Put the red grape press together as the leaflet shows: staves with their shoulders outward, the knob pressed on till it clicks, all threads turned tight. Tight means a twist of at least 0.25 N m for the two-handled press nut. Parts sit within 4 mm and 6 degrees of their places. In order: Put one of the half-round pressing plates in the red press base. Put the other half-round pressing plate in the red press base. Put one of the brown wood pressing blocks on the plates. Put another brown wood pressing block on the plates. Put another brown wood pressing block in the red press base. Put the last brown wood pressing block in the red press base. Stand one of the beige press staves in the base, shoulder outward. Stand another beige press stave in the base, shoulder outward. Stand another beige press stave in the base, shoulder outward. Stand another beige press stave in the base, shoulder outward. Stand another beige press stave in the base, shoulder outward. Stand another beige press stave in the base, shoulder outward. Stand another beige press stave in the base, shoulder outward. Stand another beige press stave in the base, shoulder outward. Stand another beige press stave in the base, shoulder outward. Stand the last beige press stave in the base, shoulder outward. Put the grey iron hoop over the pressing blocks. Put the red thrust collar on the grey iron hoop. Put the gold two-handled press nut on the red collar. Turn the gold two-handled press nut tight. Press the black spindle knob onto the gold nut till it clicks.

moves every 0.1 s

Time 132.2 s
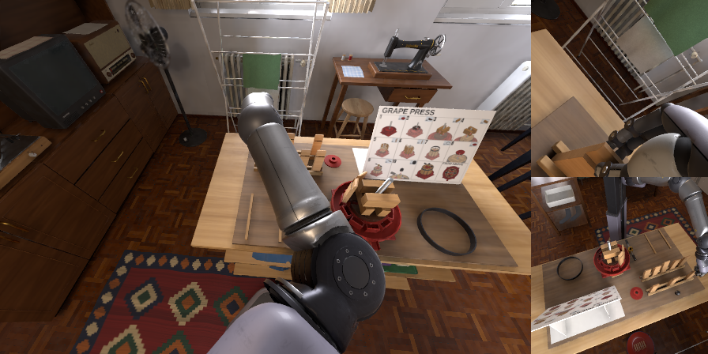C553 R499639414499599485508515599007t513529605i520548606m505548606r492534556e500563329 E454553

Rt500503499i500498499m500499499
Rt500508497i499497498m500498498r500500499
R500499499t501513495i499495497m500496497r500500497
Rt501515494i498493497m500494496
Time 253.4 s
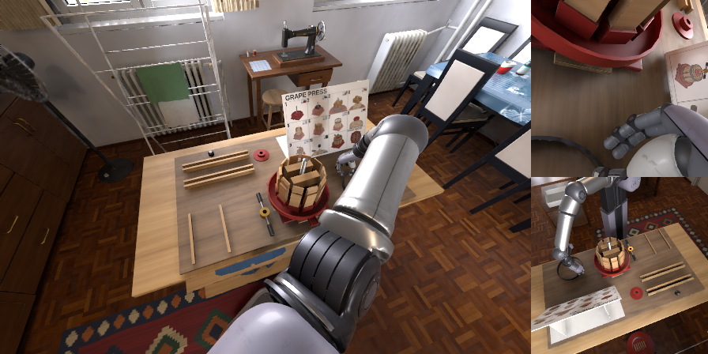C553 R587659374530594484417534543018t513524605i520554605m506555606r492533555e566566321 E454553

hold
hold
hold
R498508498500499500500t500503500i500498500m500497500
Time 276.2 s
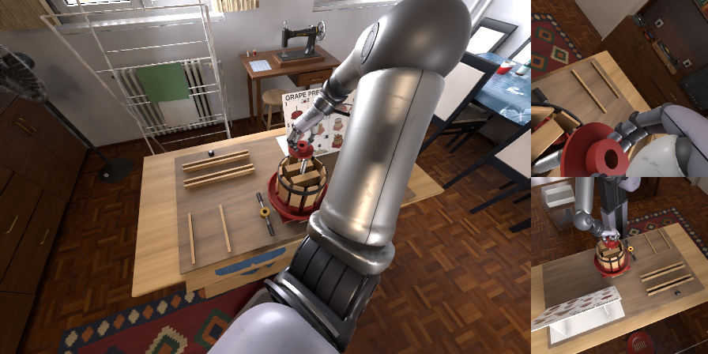C553 R531604359501600500407500464031t513518604i520561605m505561605r491535547e539522308 E454553

R511504483500489500500e490499501
R505503491
hold
hold
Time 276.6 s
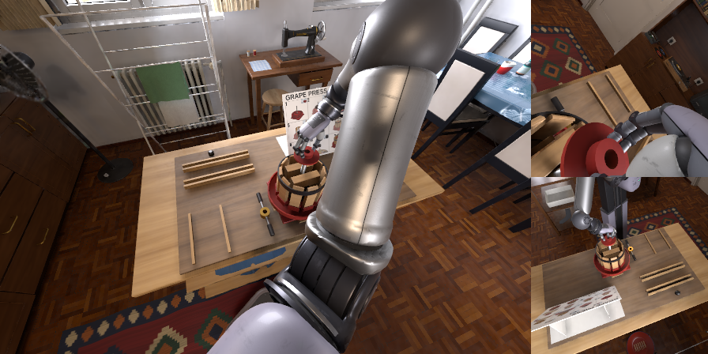C553 R534606354500600500412500453031t513518604i520561605m505561605r491535547e537522308 E454553

hold
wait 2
R499501499
R500503499501500500500e497502504
R500505499t500516496r500501500e495502505
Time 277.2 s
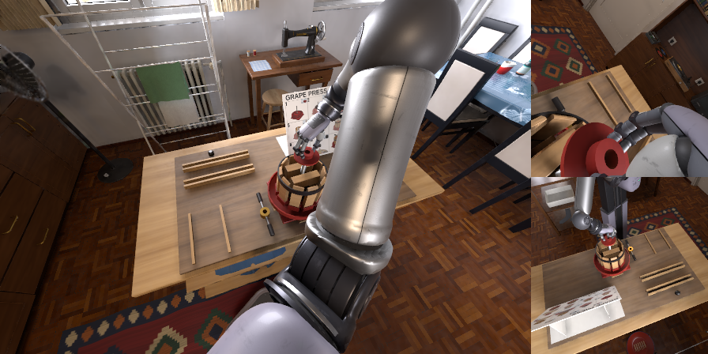C553 R534606354500600500412500453031t513518604i520561605m505561605r491535547e537522308 E454553

R500506499e493503506
R499506499501500500500e493504506
R499506499e495504505
R499506499
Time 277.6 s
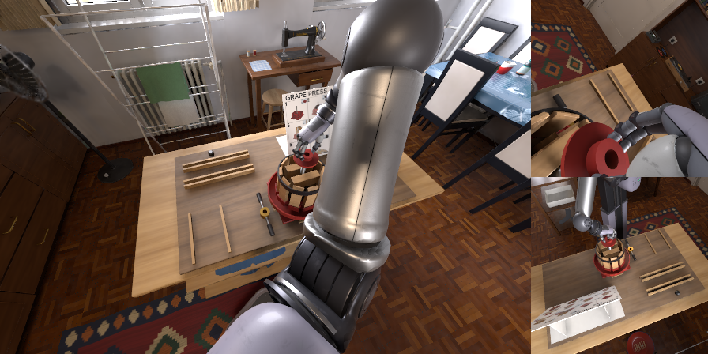C553 R535609354500600501412500453031t512518604i520561605m505561605r491536547e535523310 E454553

R500506499
R500505499
hold
hold
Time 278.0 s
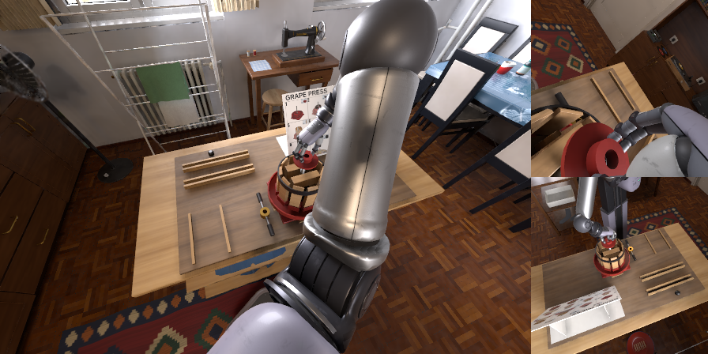C553 R535611354500600501412501453031t512518604i520561605m505561605r491536547e535524311 E454553

hold
R498505498
R498512498
R499519499
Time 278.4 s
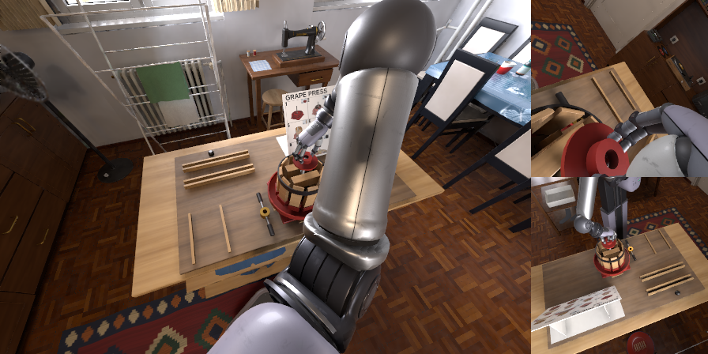C553 R535612354500600501412501453031t512518604i520561605m505561605r491536547e535524311 E454553

R499523499
R499524499
R499522499
R499518499
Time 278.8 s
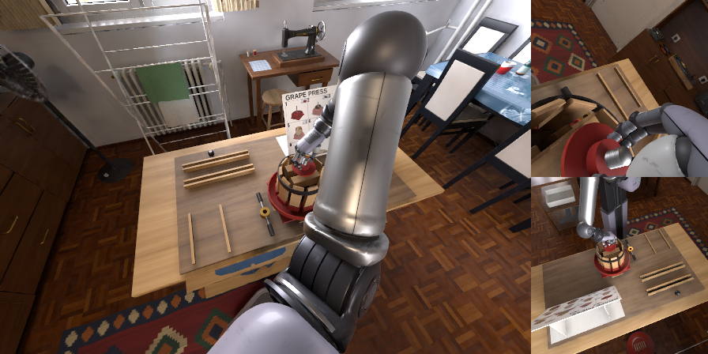C553 R534620354500600501412501453031t512518604i520561605m506561605r491536547e536527315 E454553

R499513499
R499507499
hold
hold
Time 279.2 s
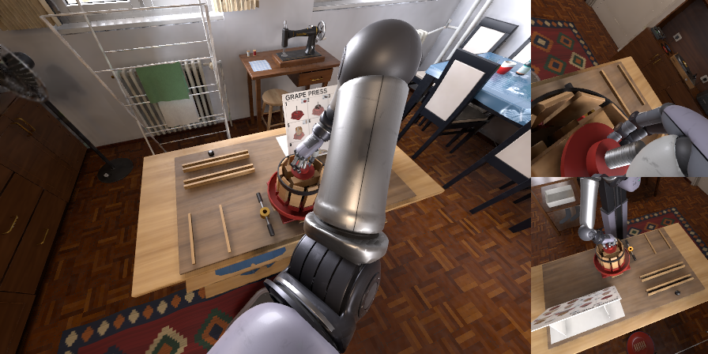C553 R534624354500600501412501453031t512518604i520561605m506561605r491536547e537529316 E454553

R499499499
hold
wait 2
Rt501512498i500494499m499494499
R499498499t500504500i500498500m500498500
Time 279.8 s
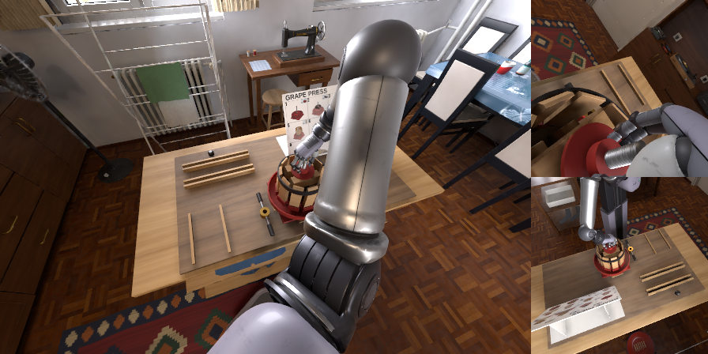C553 R534624354500600501412501453031t512518604i520561605m505561605r491536547e537529316 E454553

R499497499t500499500i500501500m500501500
R499495499t500498500i499502500m500502500e495499500
R500488499t500497500i500504500m500503500
R500480499t500496500i500504500m500504500
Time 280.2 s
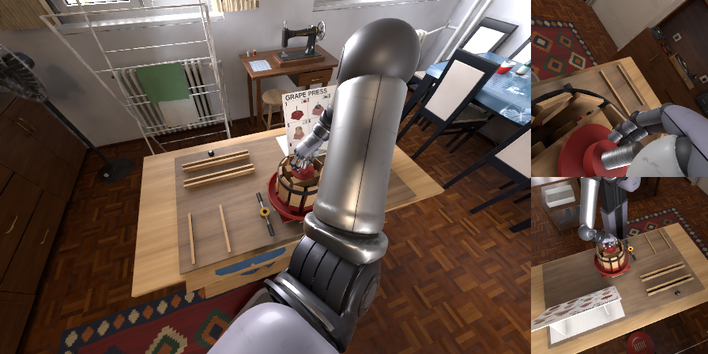C553 R534623354500600501412500453036t512515605i520563605m505563606r491536547e536529316 E454553

R500469499t500495500i500505500m500506500r500499504
R497460498500501498500
R482460495501506489500r500499504
R463468489503512480500r500499504e442471467
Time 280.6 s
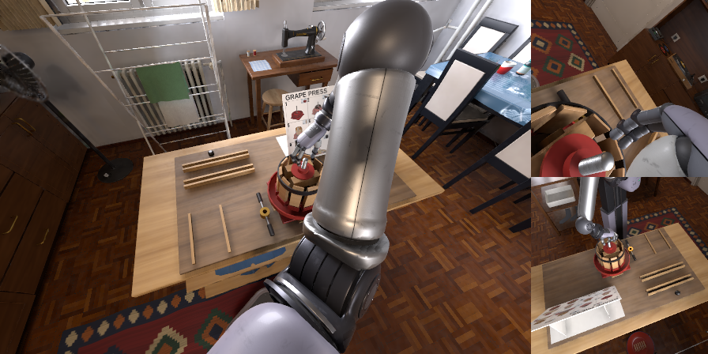C553 R534614354501600501412502453045t512510605i520568605m505568606r491535550e533523311 E454553

R446491480504519473500i500501500r500499504e422477465
R438515472504523472500r500499504e417488466
R439536466504525479500e430499472
R446549463505525488500e450504481
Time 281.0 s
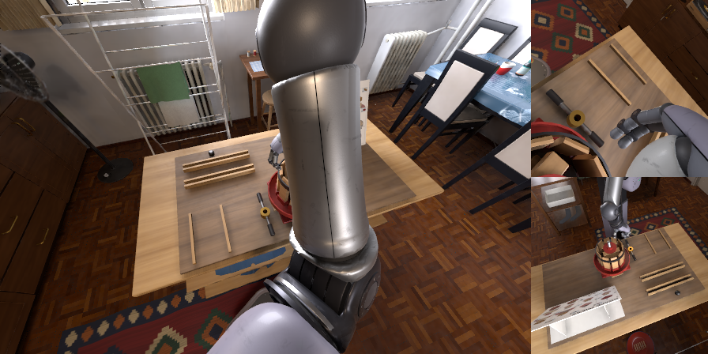C553 R517613347531595501408531476046t512510605i520568605m505569606r491534555e509518300 E454553

R456558465506524499500e484505498
R466561469508522507500e518505518
R478550477507517510500e534505526
R488535485506511509500e536506525
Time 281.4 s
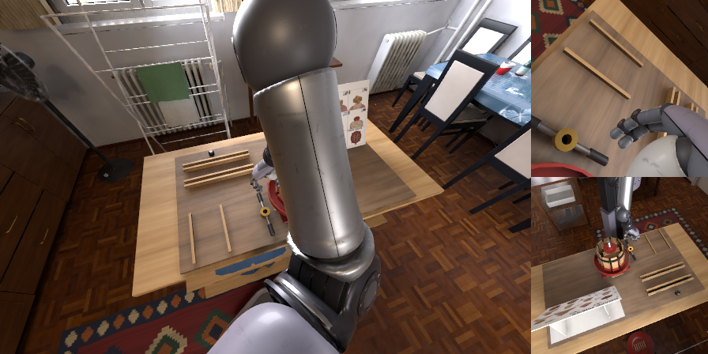C553 R504632337530595501405530501046t512510605i520569605m505569606r491534556e508519303 E454553

R494523491505506507500e531506520
R496518494504504507500e531507518
R497516495504504506500e535509519
R498516494503504506500e525511518
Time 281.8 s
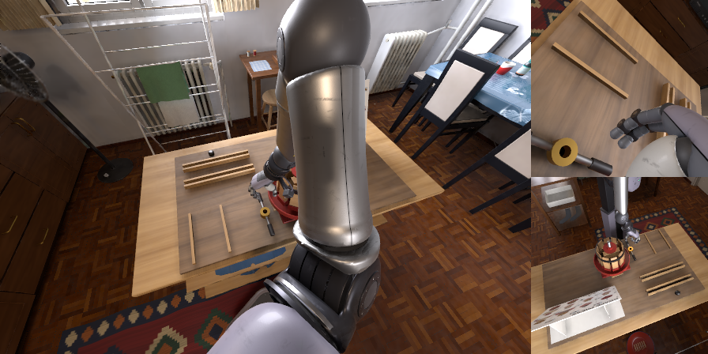C553 R502639335522597504403522509046t512510605i520569605m505569606r491534556e518522309 E454553

R499516494503504506500e499512514
R503517495503505505500e447519507
R501517496505505505500e391540494
R497524496508505507500e369570490
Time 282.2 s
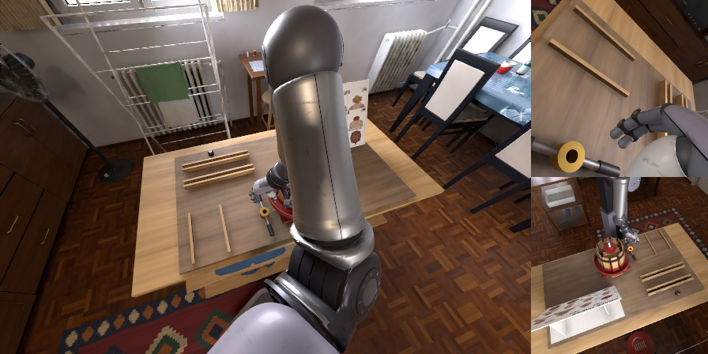C553 R502645333517598505402516515046t512510605i520569605m505569606r491534556e506527312 E454553

R494533496511506510500e378601488
R496536495512505511500e414604491
R500531496510504510500e449586494
R502521497507503507500e476555497
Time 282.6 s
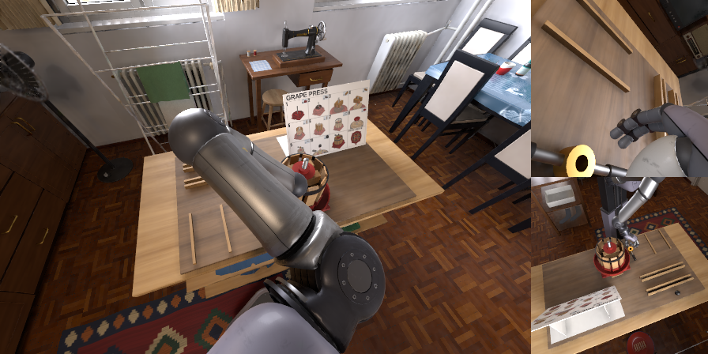C553 R502655332508599515402504522046t512510605i520569605m505569606r491534556e475556308 E454553

hold
hold
R500501498501500500500
hold
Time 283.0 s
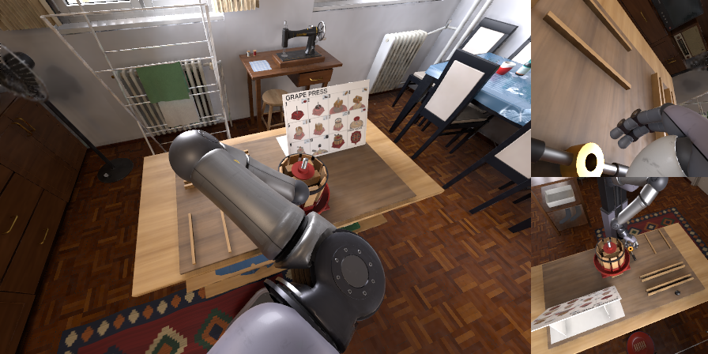C553 R502658332505598518403500523046t512510605i520569605m505569606r491534556e472563308 E454553

hold
R500509499e500511502
R501517499e499520503
R501522499500501500500e498524503
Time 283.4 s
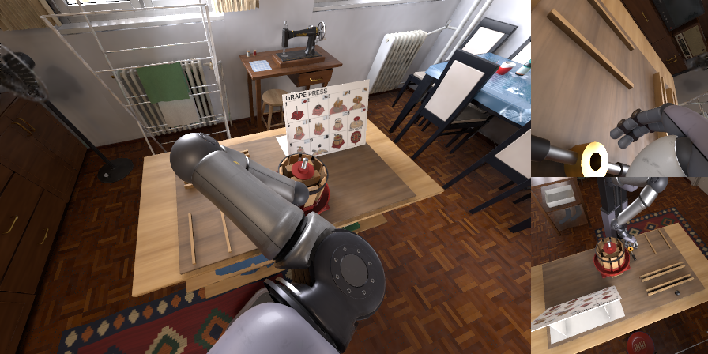C553 R502660332505598518403500523046t512510605i520569605m505569606r491534556e472566309 E454553

R500520499e499522502
R500513499e499514501
hold
hold
